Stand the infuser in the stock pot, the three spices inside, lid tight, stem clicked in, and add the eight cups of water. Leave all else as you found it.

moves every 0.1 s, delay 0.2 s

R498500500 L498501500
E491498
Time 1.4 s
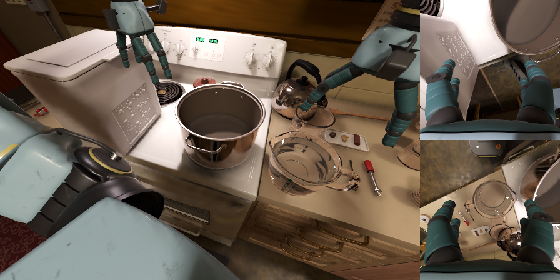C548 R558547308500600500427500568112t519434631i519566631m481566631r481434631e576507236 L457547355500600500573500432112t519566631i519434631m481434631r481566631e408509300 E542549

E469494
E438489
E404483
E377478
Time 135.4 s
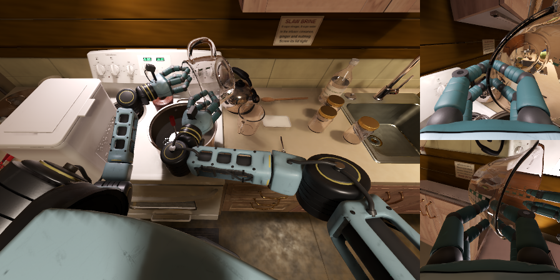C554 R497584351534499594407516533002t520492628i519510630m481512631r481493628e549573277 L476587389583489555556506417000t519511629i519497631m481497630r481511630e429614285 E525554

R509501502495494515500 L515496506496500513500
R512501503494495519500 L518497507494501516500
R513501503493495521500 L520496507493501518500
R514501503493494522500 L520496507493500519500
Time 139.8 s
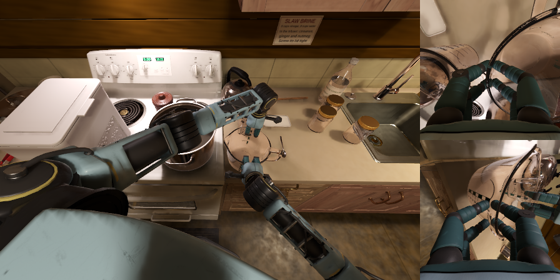C554 R534645325509569572508428569003t519492627i519511630m481511631r481492628e577612228 L543643367504599516471517406000t519511629i519497631m481496630r481510630e476580316 E525554

R499503499t500508497i500487494m500487494r500512494 Lt500491496i500514492m500513493r500486494
Rt500499500i500501500m500501500r500499500 Lt500501500i500499500m500499500r500501500
Rt500497500i500503500m500503500r500497500 L499503497t500503500i500497500m500497500r500503500
R500502498505501500500t500494500i500504499m500504499r500494500 Lt500505500i500496500m500496500r500505500
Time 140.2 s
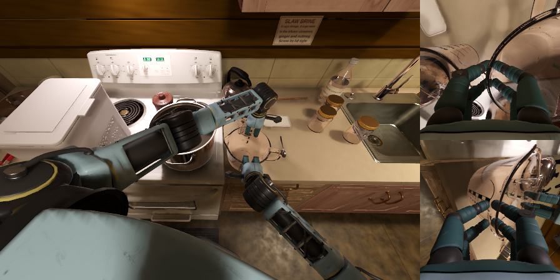C554 R534645326509567574507426566007t519491628i519514631m481514632r481491628e577612228 L543643368505599516471517406002t518513630i519495632m481493631r481511630e476580316 E525554

Rt500480502i500516499m500517498r500481502 Lt500513501i500481499m500483499r500513500
R499502498t499476503i500518499m500518498r500477503 L498499498t500512501i500481499m500483499r500511501
Rt499484503i500514500m500514499r500484503 Lt500506501i500487500m500488500r500507501
Rt499495501i500505500m500504500r500493501 Lt500499500
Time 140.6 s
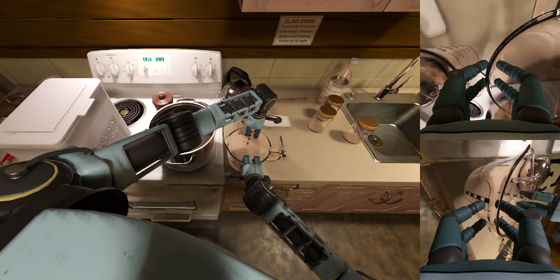C554 R535645325510564576508423564041t519471630i519528631m481529631r481474630e577612226 L544643367505599516471517406029t518525631i519479631m481479631r481522631e476581316 E525554

R498501499t500501501 L498499499t500500501i500497500m500497500r500503500
R498495496i500498500 L497492498t500501500
R498488493i500499500m500498500 L497485496m500498500
R497477492m500499500 L497478495
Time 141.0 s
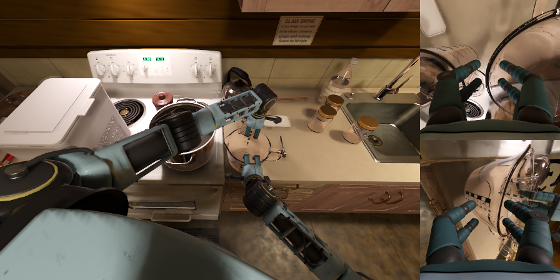C554 R535644325510564576508423564044t519470631i519530631m481531631r481470631e577612226 L543642367505599516471517406033t518525631i519475631m481476631r481524631e476581316 E525554

R497468493 L497473495
R497459494e510493504 L497464496
R498453495e510493508 L497456496
R498450495e509493510 L497449496
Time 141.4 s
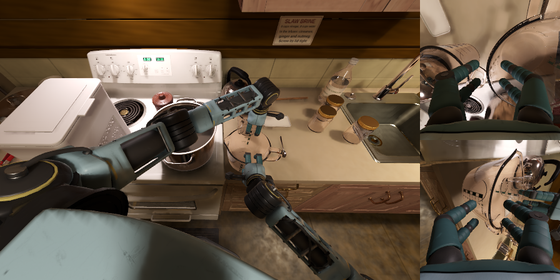C554 R534633322510564576508423564044t519470631i519530631m481530631r481470631e578612226 L543632366505598517471517406034t518525631i519475631m481475631r481525631e473580318 E525554

R498452495 L497449496
R498459496 L497455496
R497469497 L497465497
R498481498 L498479498
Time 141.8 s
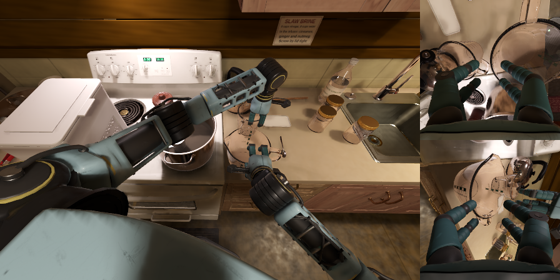C554 R534619321510564576508423564044t519470631i519530631m481530631r481470631e579610231 L543617365505598517471517406034t518525631i519475631m481475631r481525631e471576321 E525554

R498491499
L498497499
hold
hold
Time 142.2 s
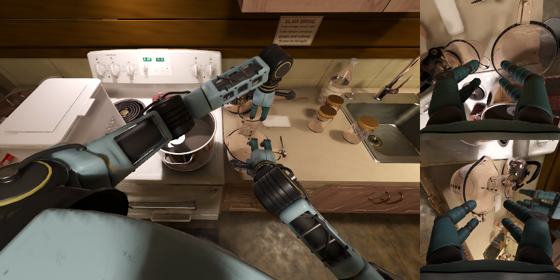C554 R534614320510564576508423564044t519470631i519530631m481530631r481470631e579610233 L543612365505599516471517406034t518525631i519475631m481475631r481525631e472574322 E525554

hold
hold
hold
R497501501
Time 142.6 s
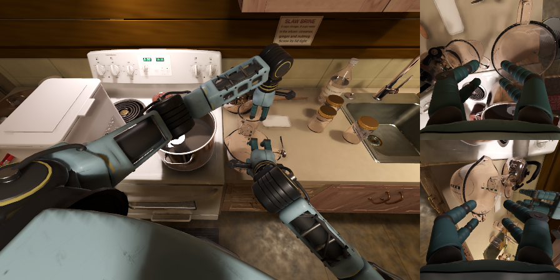C554 R534614320510564576508423564044t519470631i519530631m481530631r481470631e579610233 L543612365505599516471517406034t518525631i519475631m481475631r481525631e472574322 E525554

R496502501
hold
hold
hold
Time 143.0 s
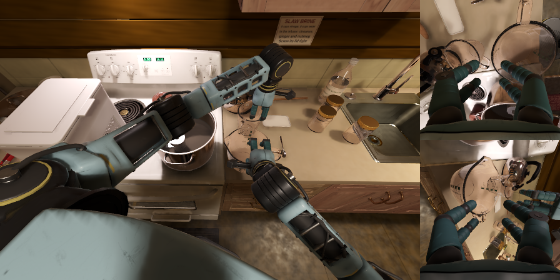C554 R533614321510564576508423564044t519470631i519530631m481530631r481470631e578610233 L543612365505599516471517406034t518525631i519475631m481475631r481525631e472574322 E525554

hold
hold
hold
R498500500
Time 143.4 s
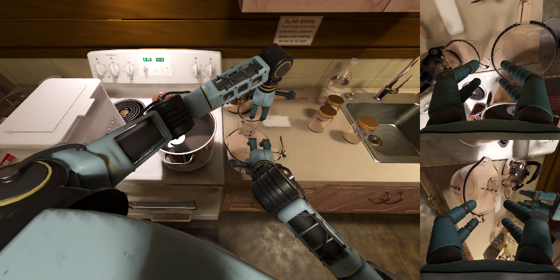C554 R533614321510564576508423564044t519470631i519530631m481530631r481470631e578610233 L543612365505599516471517406034t518525631i519475631m481475631r481525631e472574322 E525554

hold
hold
hold
hold
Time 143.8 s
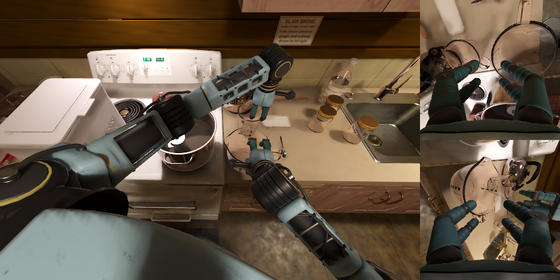C554 R533614321510564576508423564044t519470631i519530631m481530631r481470631e578610233 L543612365505599516471517406034t518525631i519475631m481475631r481525631e472574322 E525554

hold
hold
hold
hold
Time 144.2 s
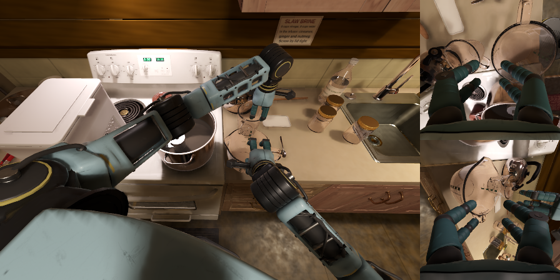C554 R533614321510564576508423564044t519470631i519530631m481530631r481470631e578610233 L543612365505599516471517406034t518525631i519475631m481475631r481525631e472574322 E525554

hold
hold
hold
hold
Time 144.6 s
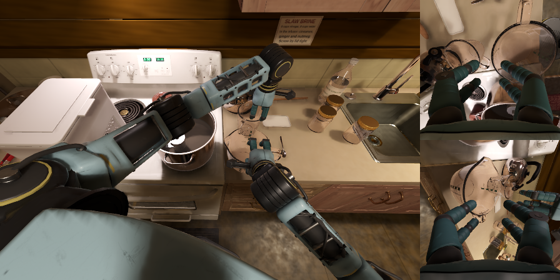C554 R533614321510564576508423564044t519470631i519530631m481530631r481470631e578610233 L543612365505599516471517406034t518525631i519475631m481475631r481525631e472574322 E525554

done
